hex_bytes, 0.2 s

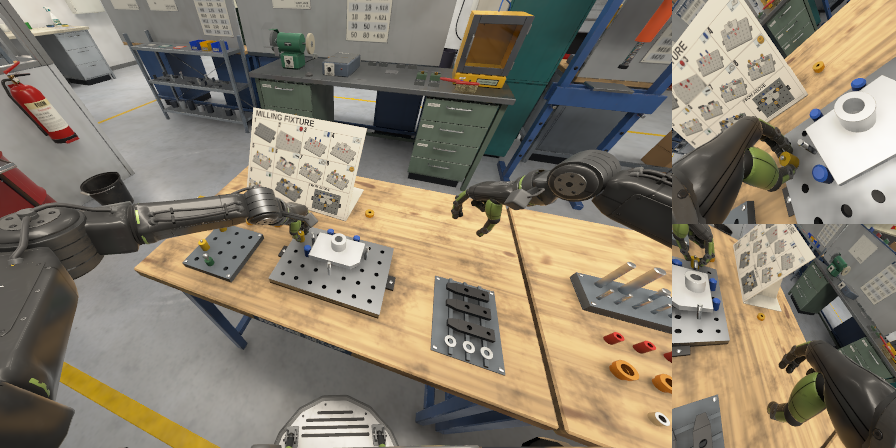R 324 403 392, 0 100 0, -44 0 90, 52, tips 15 13 124, 23 80 125, 6 81 126, -10 40 66, -21 39 60. L -105 511 448, 0 100 0, -33 0 -95, 14, tips 15 -33 124, 24 -61 125, 6 -62 125, -10 -42 56, -22 -42 51. Base. Head -1 46. Camera 569, 0 72 69, 100 0 0

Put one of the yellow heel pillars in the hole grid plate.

8008008008008008007528008008008008008008008008008008008008008008007FE80183F800800800FFF800800800800800800800800800800800800800800800800800800800800
